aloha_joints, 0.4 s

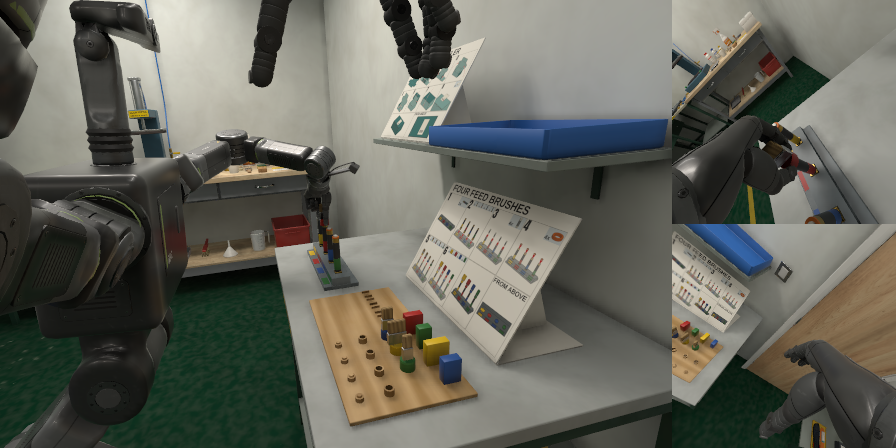R joints 152 72 -83 94 -82 115 -156, 325 -423 497, 1 0 -100, 100 -1 1, 96, tips 15 -12 123, 21 106 124, 4 106 125, -13 107 122, -28 104 102. L joints 119 62 -119 108 71 -104 129, 444 421 148, 0 0 -100, -3 -100 0, 19, tips 16 -29 124, 23 -64 125, 4 -62 125, -10 -41 58, -21 -40 52. Torso joints 251. Base. Camera 255 -701 462, 19 94 -28, 97 -22 -7
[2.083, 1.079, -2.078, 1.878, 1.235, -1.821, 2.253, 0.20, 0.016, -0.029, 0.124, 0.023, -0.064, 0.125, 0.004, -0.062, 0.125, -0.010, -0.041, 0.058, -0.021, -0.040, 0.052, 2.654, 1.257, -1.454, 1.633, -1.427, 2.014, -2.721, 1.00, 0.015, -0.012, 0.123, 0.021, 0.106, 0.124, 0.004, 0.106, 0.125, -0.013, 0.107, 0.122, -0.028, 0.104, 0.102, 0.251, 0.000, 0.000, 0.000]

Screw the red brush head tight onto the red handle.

[2.171, 1.363, -2.107, 2.082, 1.012, -1.422, 1.488, 0.05, 0.018, -0.068, 0.105, 0.020, -0.043, 0.117, 0.005, -0.044, 0.116, -0.010, -0.042, 0.056, -0.021, -0.042, 0.051, 2.653, 1.258, -1.455, 1.635, -1.427, 2.013, -2.720, 1.00, 0.015, -0.012, 0.123, 0.021, 0.106, 0.124, 0.004, 0.106, 0.125, -0.013, 0.107, 0.122, -0.028, 0.104, 0.102, 0.252, 0.000, 0.000, 0.000]
